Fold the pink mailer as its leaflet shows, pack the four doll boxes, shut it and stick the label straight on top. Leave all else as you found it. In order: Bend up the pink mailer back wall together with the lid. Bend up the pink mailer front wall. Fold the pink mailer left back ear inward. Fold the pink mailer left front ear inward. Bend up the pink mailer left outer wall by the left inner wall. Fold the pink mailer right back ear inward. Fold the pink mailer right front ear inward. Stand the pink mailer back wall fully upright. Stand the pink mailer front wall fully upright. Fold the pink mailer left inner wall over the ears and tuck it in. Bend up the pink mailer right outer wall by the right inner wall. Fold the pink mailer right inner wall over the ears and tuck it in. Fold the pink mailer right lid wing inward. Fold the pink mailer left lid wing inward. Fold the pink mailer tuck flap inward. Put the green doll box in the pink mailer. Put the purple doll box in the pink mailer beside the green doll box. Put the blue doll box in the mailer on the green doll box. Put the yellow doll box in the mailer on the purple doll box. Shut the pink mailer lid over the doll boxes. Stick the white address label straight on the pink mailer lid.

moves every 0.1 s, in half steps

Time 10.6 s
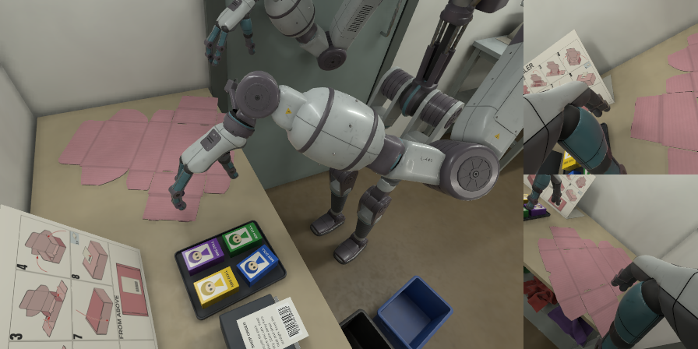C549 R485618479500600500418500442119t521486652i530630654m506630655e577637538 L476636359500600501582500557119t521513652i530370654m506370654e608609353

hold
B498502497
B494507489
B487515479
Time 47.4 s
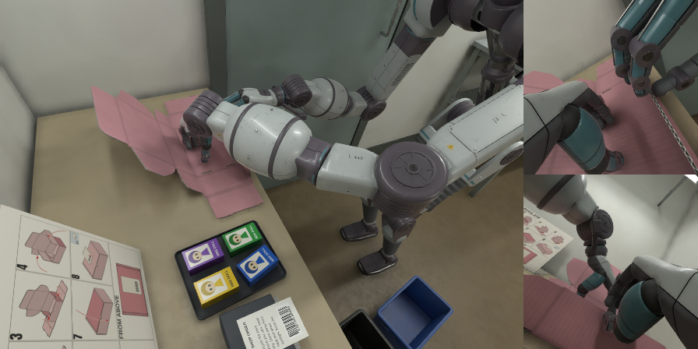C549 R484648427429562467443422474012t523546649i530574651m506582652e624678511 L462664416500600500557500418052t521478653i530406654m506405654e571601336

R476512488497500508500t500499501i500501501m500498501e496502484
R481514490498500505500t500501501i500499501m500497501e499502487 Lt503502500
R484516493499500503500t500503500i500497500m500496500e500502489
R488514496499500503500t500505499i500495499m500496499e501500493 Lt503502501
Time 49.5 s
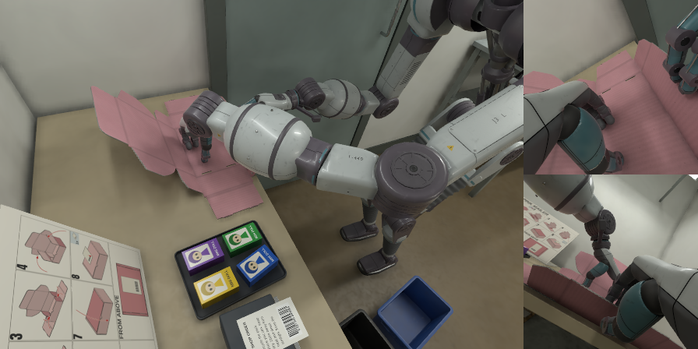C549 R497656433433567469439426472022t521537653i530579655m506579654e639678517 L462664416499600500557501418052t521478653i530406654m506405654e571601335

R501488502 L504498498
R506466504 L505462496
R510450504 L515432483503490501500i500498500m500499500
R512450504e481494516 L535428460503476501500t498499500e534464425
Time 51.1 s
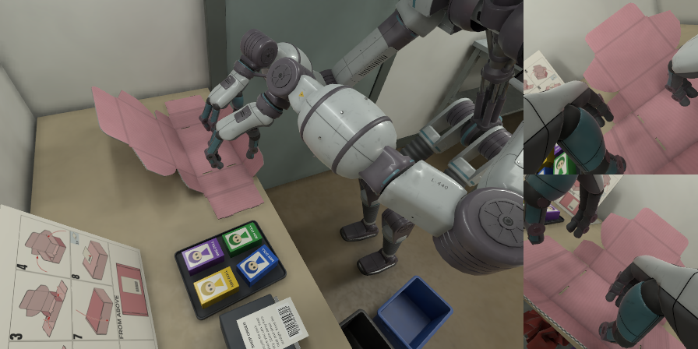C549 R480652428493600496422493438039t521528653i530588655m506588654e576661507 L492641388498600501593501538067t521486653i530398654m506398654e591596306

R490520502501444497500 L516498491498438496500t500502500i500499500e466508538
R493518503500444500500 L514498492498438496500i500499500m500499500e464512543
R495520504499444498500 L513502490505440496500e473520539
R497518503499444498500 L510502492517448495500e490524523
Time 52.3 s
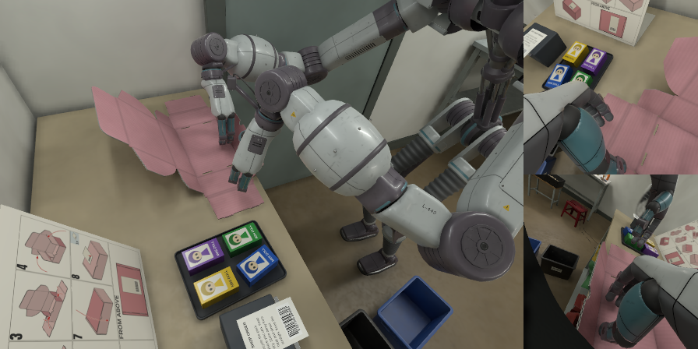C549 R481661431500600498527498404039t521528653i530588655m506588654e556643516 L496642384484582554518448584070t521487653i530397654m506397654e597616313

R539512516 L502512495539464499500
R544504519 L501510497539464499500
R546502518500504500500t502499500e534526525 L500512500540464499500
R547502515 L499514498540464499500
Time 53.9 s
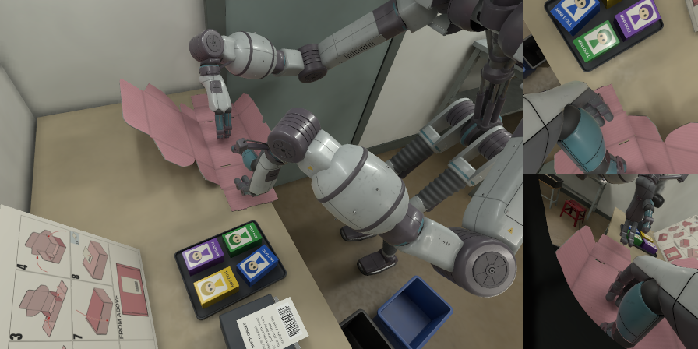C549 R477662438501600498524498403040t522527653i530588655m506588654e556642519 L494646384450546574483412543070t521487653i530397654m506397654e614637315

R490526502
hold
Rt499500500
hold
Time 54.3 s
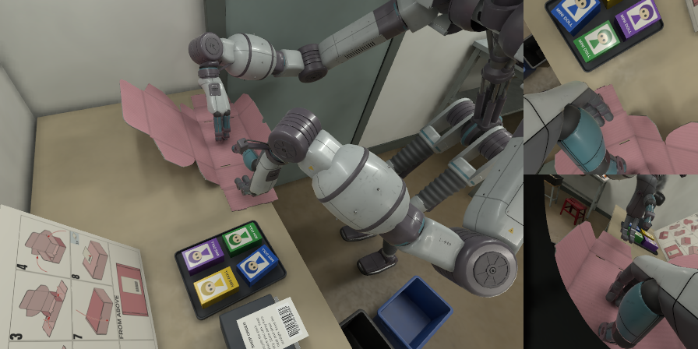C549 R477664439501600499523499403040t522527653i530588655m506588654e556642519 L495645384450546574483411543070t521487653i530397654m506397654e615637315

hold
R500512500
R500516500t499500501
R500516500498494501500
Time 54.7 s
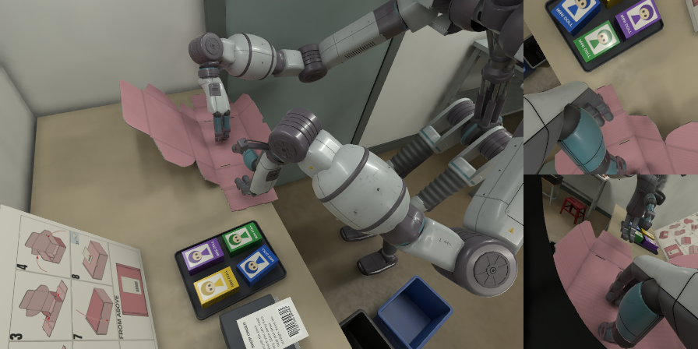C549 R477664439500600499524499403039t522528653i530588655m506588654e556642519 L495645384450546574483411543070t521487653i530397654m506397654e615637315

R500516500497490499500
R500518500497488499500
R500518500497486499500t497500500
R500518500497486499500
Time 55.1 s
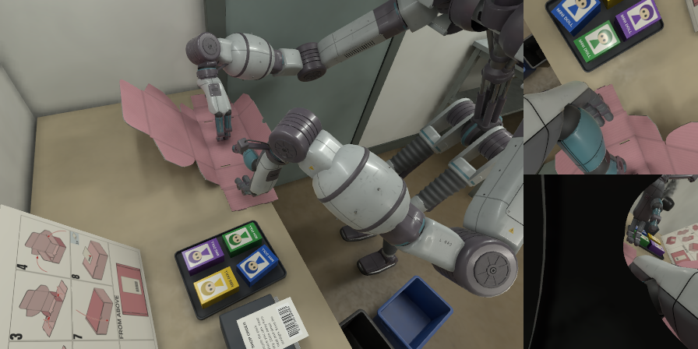C549 R477664439500600499533500405038t524529653i530588655m506588654e555641518 L495645384450546574483411543070t521487653i530397654m506397654e615637315

R498518501497488499500t496499500
R497516499497492499500t495498500
hold
Rt494498500
hold
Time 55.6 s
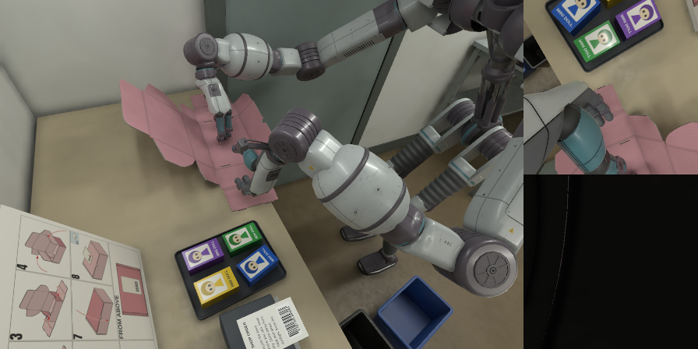C549 R477664439500600500537500407039t522528653i530588655m506588654e553639517 L495645384450546574483411543070t521487653i530397654m506397654e615637315

Rt494498500
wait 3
Ri500500499
L496502502
Rt498499501
R500516500i500500501
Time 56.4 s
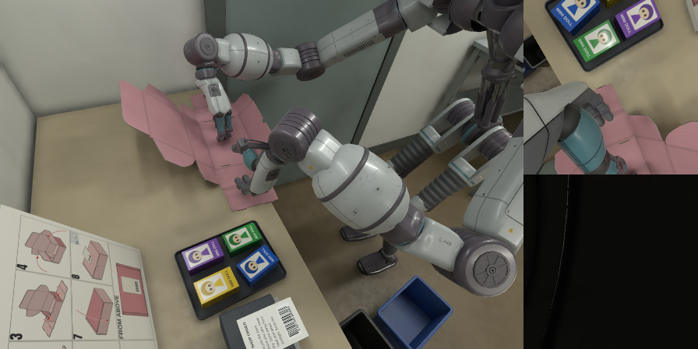C549 R477664439500600500537500407040t519527653i530588654m506588654e553639517 L495645384450546574483411543070t521487653i530397654m506397654e614637315

Rt499499501
hold
R500520500t500499500 L497504499
Re509504496 Le504494500
R500522500t501499500e513498495 L497506499e507488501
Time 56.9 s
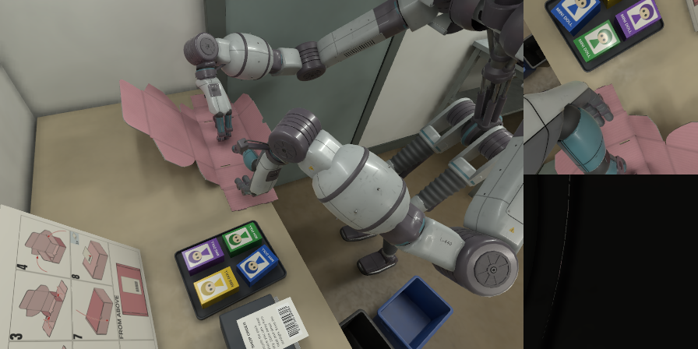C549 R477664439500600500537500407040t519527653i530588655m506588654e554639517 L495645384450546574483411543070t521487653i530397654m506397654e615637315

Re514490497 Le508484503
Rt501499500e514484498 Le510480504
Rt502499500i499500499e516480498 L498506501e513476505
R503524501t502500500e517474495 Le516470507
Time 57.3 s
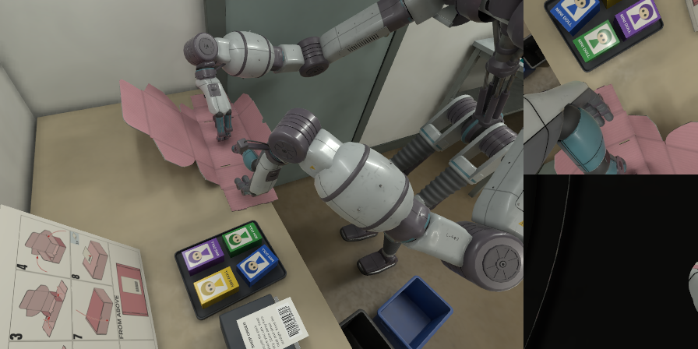C549 R477664439500600499537500407040t520527653i530588654m506588654e555635516 L494646384450545574483411543070t521487653i530397654m506397654e617632316

R503524501e519468494 Le516466508
Re519464492 L498506501e517462510
R503524501497500497500t502500501i501500501e520462490 L500508500e517462510
Re520460490 Le517460510
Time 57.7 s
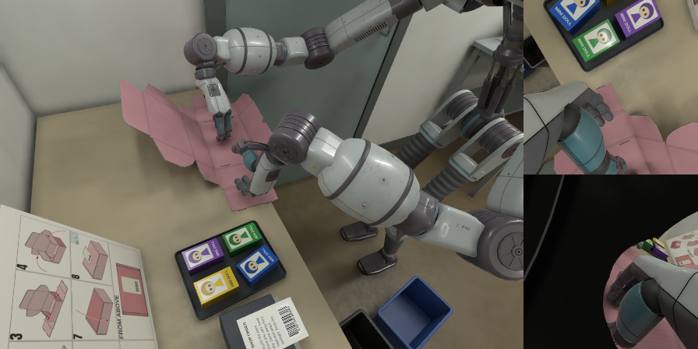C549 R476664439500600499537499407040t521528653i530588655m506588654e558625515 L494646384450545574483411543070t521487653i530397654m506397654e620624318

Re519458488 Le516458513
R504524500t502499501e520456485 Le516456513
Re519458484 L500504500e514458514
R504522500e517462484 L500502500e512462514
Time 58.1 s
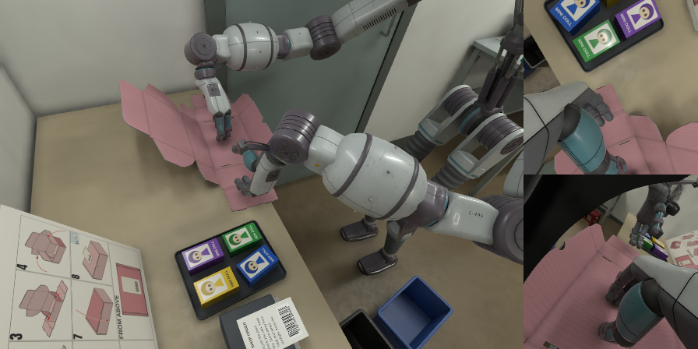C549 R476664439500600499537499407039t521528653i530588655m506588654e560614512 L495646384450545574483411543070t521487653i530397654m506397654e624615321

Re514466486 L498502501e510468513
R504520500e512472487 L497500499e506472510
R503518501e511480489 L497498499e504478509
Re508488493 L497496499e502486506
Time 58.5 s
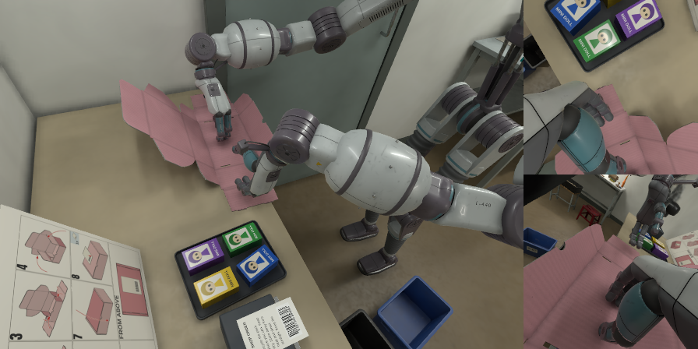C549 R476664438500600500537500407040t521528654i530588655m506588654e562606509 L495646384450545574483411543070t521487653i530397654m506397654e626609324

Le499492503
L496500500
hold
Rt503499500 L496496500
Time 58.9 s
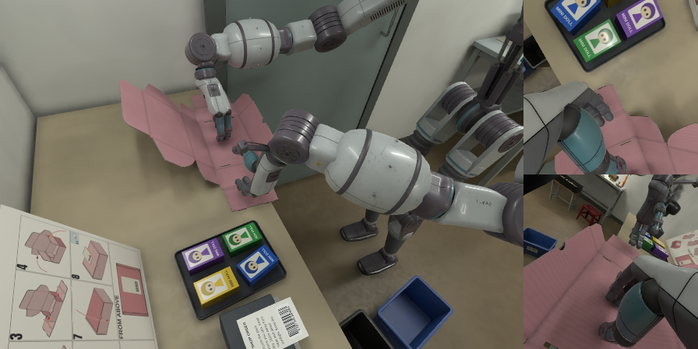C549 R477664438500600500537500407040t521528654i530588655m506588654e562605508 L495646384450546574483411543070t521487653i530397654m506397654e626608324

hold
hold
Rt503500500i499501499 L466510490496502512500
L426528478494506528500
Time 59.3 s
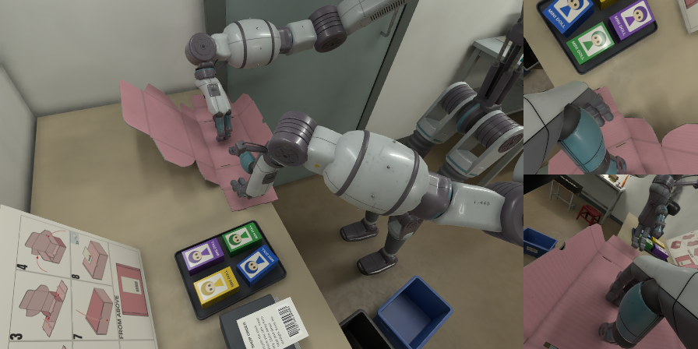C549 R477664439500600500537500407040t521527653i530588654m506588654e562605508 L490647383449543574489411545070t521487653i530397654m506397654e625608325

L404542470494510539500
L399544470493510542500e477508533
Rt503500501i500500501 L420532500495504530500e471506535
L452518547497500514500
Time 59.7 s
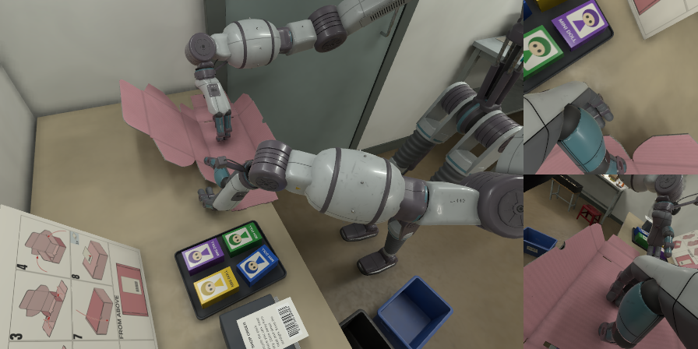C549 R476664438500600500537500407040t521527653i529588654m506588654e562605508 L472653380444533576513413547067t521487653i530397654m507402654e620609332

Rt503499501i501501500 L491504562499498498500m499495501
Rt501504500i501499500m500499500 L518486549505498487500m498493501
Rt501507499i500496499m500498500 L528470538510498477500m498493501
Rt501500500i500499500m500501500 L528460538510498466500m499496500
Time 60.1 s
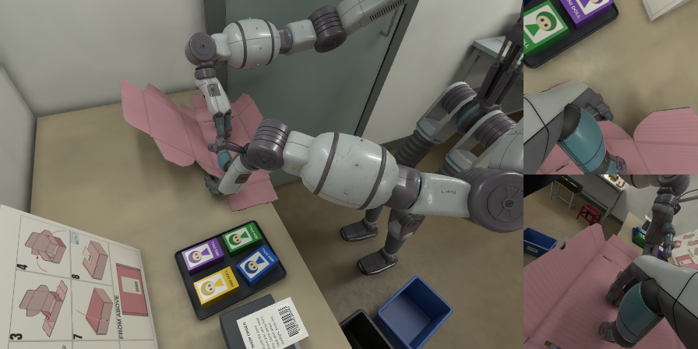C549 R476664439500600500537500407037t521529653i530586654m506587654e562605508 L476650391448538576501411545071t521487653i530397654m506394655e617610335

Ri500501500 L516462550508498460500
L502474564505500459500
Rt501499500 L490486571499500466500m500502499e430464546
Rt501499501 L484496571494500479500m500503499e440470548
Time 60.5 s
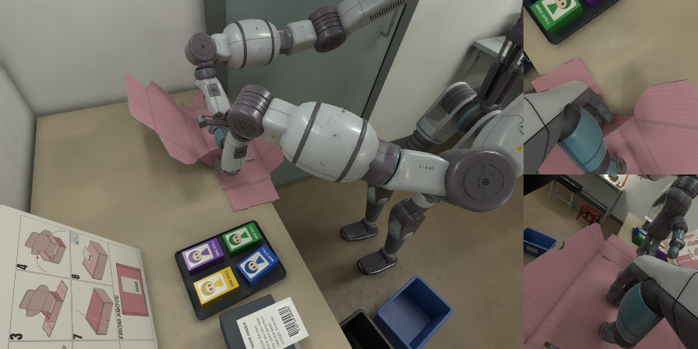C549 R476664439500600500537500407040t521528653i530588654m506589654e562605508 L477645403458549576478413544072t521487653i530397654m505394654e605604341

L477506566493502488500m500504499e450480553
L468512560495502493500m500503500e455482555
L466520549497500497500
L467520531
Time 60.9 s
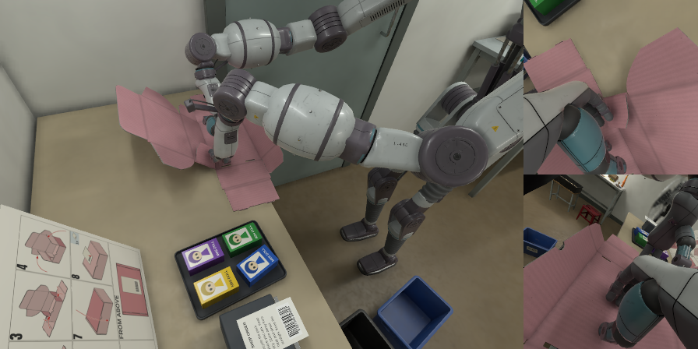C549 R477664439500600500537500407040t521528653i530588654m506589654e562605508 L471648415460553575475415547070t521487653i530397654m505397654e596600352

hold
L501502493
L521488472501500502500
L536480455i501500501
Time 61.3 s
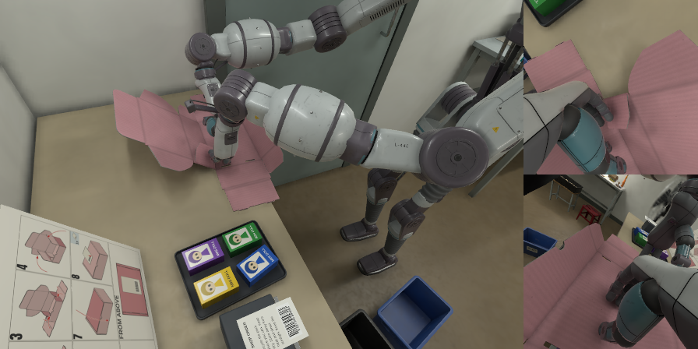C549 R476664439500600500537500407039t521528653i530588654m506589654e562605508 L473647412460553575475415547070t521487653i530397654m505397654e596600352

L536486434504500505500
L527496418508500510500e555516432
L538504418506502510500e566520428
L559502428504502509500i499500499e578524427
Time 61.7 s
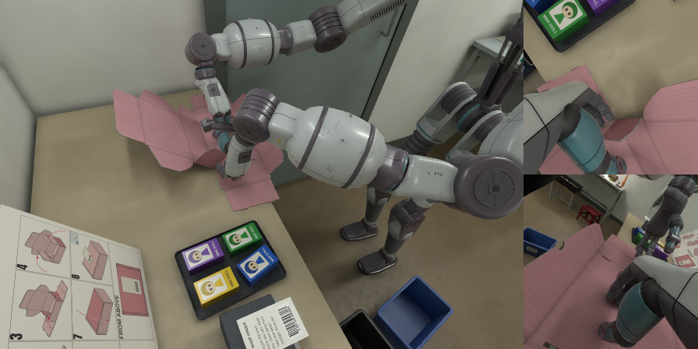C549 R476664438500600500537500407040t522528653i530588654m506589654e562605508 L482646396457548576481412544070t521487653i530397655m505397654e608604338

L584502442501500508500e593526427
Rt500498500 L599500451501500508500e604522427
L573500468500500504500e575514450
L530502488
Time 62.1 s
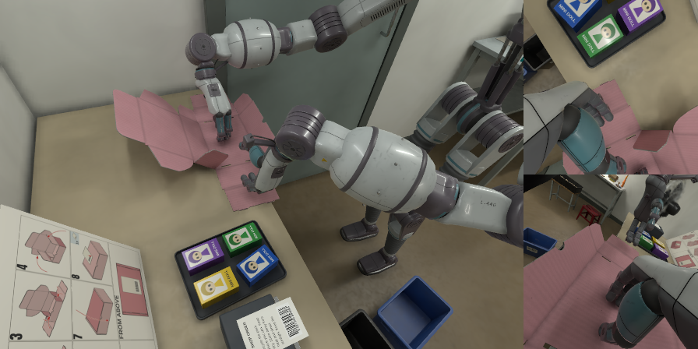C549 R477664438500600500537500407041t520527653i530588654m506589654e562605508 L499645387454546576485412544070t521487653i529397654m505397654e628608323

Rt501499501 L500504500
hold
L496504502
hold
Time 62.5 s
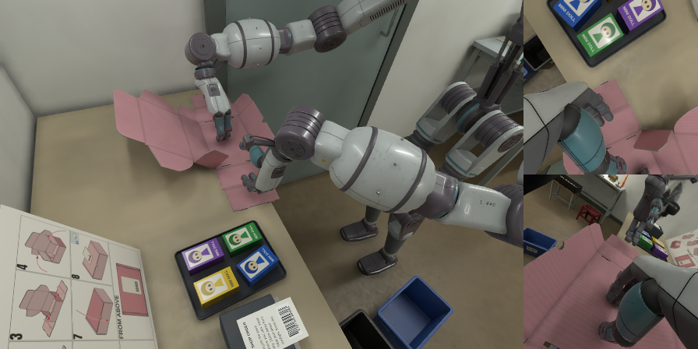C549 R476664439500600500537500407039t521528653i530588654m506589654e562605508 L499645387454546576485412544070t521487653i529397654m505397654e628609323

hold
R503518501 L499502498
hold
hold
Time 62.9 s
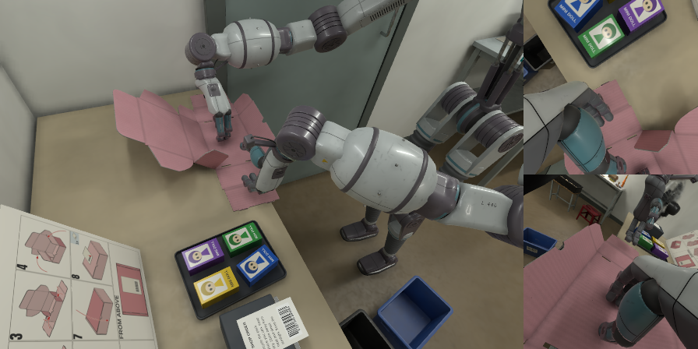C549 R477664438500600500537500407040t521528653i530588654m506589654e562605508 L499645387454546576485412544070t521487653i529397654m505397654e628609323

L539516516502500504500
L580528532503500507500
L602536538505500507500
Rt500498500 L597530536505502507500e590526478
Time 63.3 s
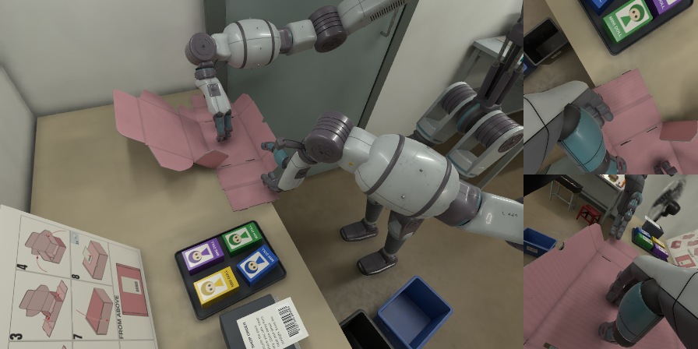C549 R477664438500600500537500407040t521528653i530588654m506589654e562605508 L516650393452542577489410542070t521487653i529397654m505397654e641614321

L595534537505502507500e589520479
L586534541505500507500e580520489
L542526554
L489512563
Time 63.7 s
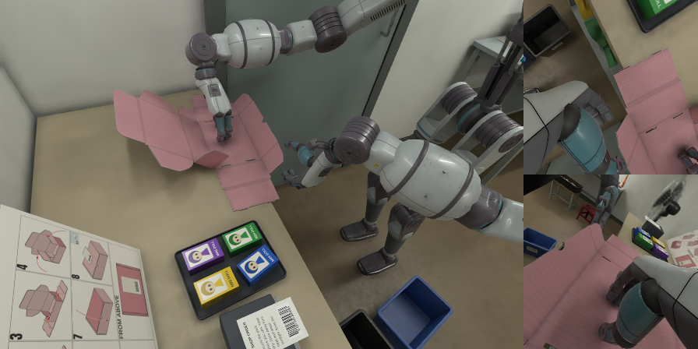C549 R477664438500600500537500407041t520527653i530588654m506589654e562605508 L529655403450538578493409540070t521487653i529397654m505397654e656619319

L457492543501502497500
L450478510502502495500
Rt501499501 L448468489501500493500
Rt501498501 L445468486500500489500
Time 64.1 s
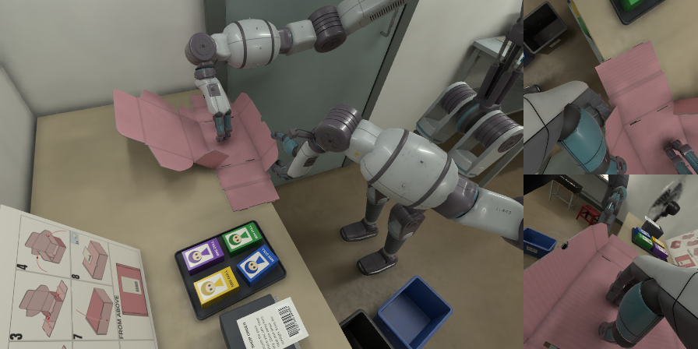C549 R477664438500600500537500407040t521528653i530588654m506589654e562605508 L519650406452539579489409539070t521487653i529397654m505397654e645619324

L442470500499500487500
L438474519497500486500i501501501e418476527
L443482534494500485500e415476535
L446488543494500485500e419480544
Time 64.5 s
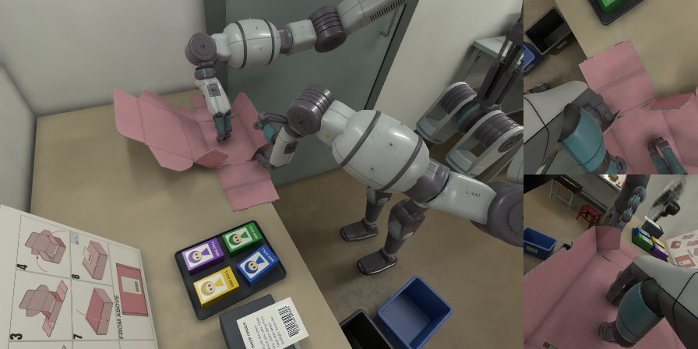C549 R476664438500600500537500407040t522528653i530588654m506589654e562605508 L507645410457546578480411542070t521487653i530397655m505397654e628614330

L457498552493498488500e430486550
L463502556491498493500e441490550
L476510562492500497500e456498546
L489520563495500498500m501501501
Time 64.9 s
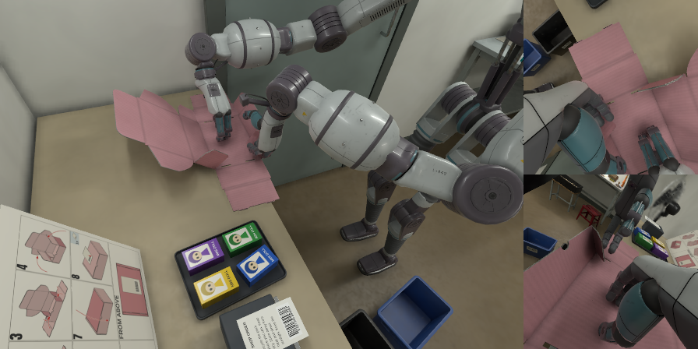C549 R476664438500600500537500407040t522528653i530588654m506589654e562605508 L501647422460553575475415546070t521487653i530397655m506397654e615612340

L498522548
L501516530
L502508504i500500499
L498498486m499500500
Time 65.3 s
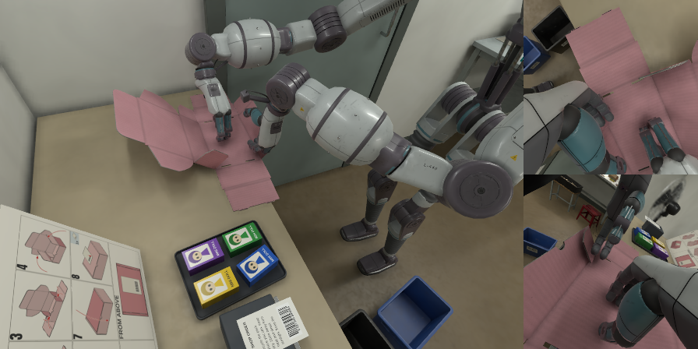C549 R477664438500600500537500407040t521528653i530588654m506589654e562605508 L502649427459553574475415547069t521487653i530398655m507398655e614614345

L497486460
L499480440503500501500
L515486427506500504500e540494445
L532498424507502506500t500498500i500502501m500502500e557500438
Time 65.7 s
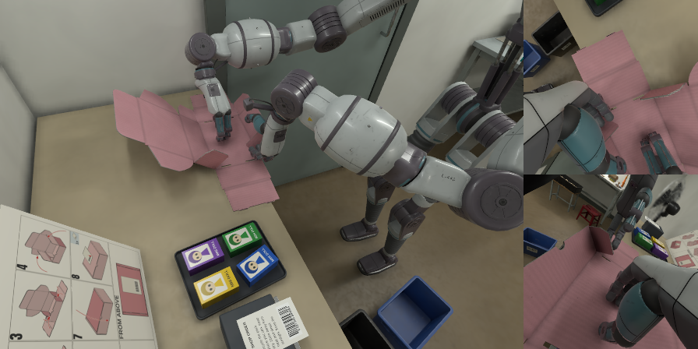C549 R476664439500600500537500407040t522528653i530588654m506589654e562605508 L504645414458551575476414545069t521487653i530398654m506398655e619612337

L526504420501504502500i500502500m500501499e545494445
L505504418494508496500t500492500i500505500m500503499e514478455
Rt501499500 L480500415484512492500t500498500i500502500m500503500
L469500413478514488500t500496500i500504500m500505500
